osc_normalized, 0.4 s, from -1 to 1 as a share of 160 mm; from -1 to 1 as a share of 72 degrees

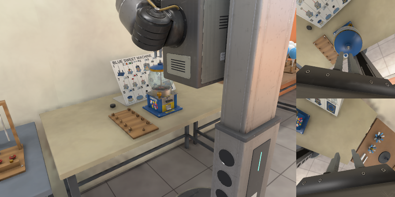R 424 -402 381, 19 -8 -98, 67 -72 19, 37. L 399 4 318, -1 1 -100, -71 -70 0, 15. Base. Camera -448 605 497, 79 -49 -37, -55 -84 -7

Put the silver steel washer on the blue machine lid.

[0.000, 0.000, 0.000, 0.000, 0.000, 0.000, 0.33, 0.005, -0.026, -0.008, 0.000, 0.000, 0.000, 0.76, 0.000, 0.000, 0.000]
